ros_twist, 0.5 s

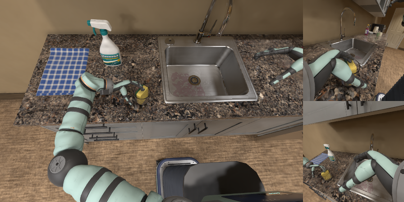R 410 -53 364, -4 79 -62, 100 3 -2, 81, tips 13 -10 103, 18 89 104, 3 90 105. L 457 332 118, -45 -65 -62, -81 59 -3, 74, tips 13 4 105, 18 -83 105, 4 -83 105. Camera 169 302 673, 42 -6 -90, -5 -100 4

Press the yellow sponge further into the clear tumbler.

right_twist: {linear: {x: 0.000, y: 0.000, z: 0.000}, angular: {x: 0.00, y: 0.00, z: 0.00}}
right_gripper: {position: 0.081}
right_thumb: {thumb_x: 0.000, thumb_y: 0.000, thumb_z: 0.000}
right_index: {index_x: 0.000, index_y: 0.000, index_z: 0.000}
right_middle: {middle_x: 0.000, middle_y: 0.000, middle_z: 0.000}
left_twist: {linear: {x: 0.001, y: 0.001, z: 0.008}, angular: {x: 0.00, y: 0.00, z: 0.00}}
left_gripper: {position: 0.075}
left_thumb: {thumb_x: 0.000, thumb_y: 0.000, thumb_z: 0.000}
left_index: {index_x: 0.000, index_y: 0.000, index_z: 0.000}
left_middle: {middle_x: 0.000, middle_y: 0.000, middle_z: 0.000}
